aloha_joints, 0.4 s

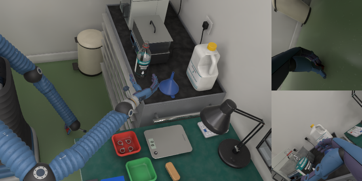R joints 84 59 -82 98 -120 -4 -69, 876 -224 974, 23 97 0, 97 -23 0, 100, tips 15 -16 141, 23 99 143, 6 99 142, -10 100 137. L joints 42 2 -97 28 40 -73 130, 514 157 28, -32 2 -95, -16 -99 3, 32, tips 15 -20 144, 23 -66 142, 6 -69 143, -10 -61 138. Torso joints 235. Camera 411 -1233 2100, 27 61 -74, 95 -28 12
[0.729, 0.038, -1.694, 0.484, 0.705, -1.282, 2.272, 0.28, 0.015, -0.020, 0.144, 0.023, -0.066, 0.142, 0.006, -0.069, 0.143, -0.010, -0.061, 0.138, 1.466, 1.031, -1.429, 1.711, -2.086, -0.064, -1.201, 0.86, 0.015, -0.016, 0.141, 0.023, 0.099, 0.143, 0.006, 0.099, 0.142, -0.010, 0.100, 0.137, 0.235]

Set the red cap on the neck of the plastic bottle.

[0.724, -0.014, -1.690, 0.343, 0.696, -1.202, 2.196, 0.15, 0.015, -0.023, 0.144, 0.023, -0.065, 0.142, 0.006, -0.065, 0.142, -0.010, -0.061, 0.138, 1.466, 1.031, -1.429, 1.711, -2.086, -0.064, -1.201, 0.86, 0.015, -0.016, 0.142, 0.023, 0.099, 0.143, 0.006, 0.100, 0.142, -0.010, 0.100, 0.137, 0.235]
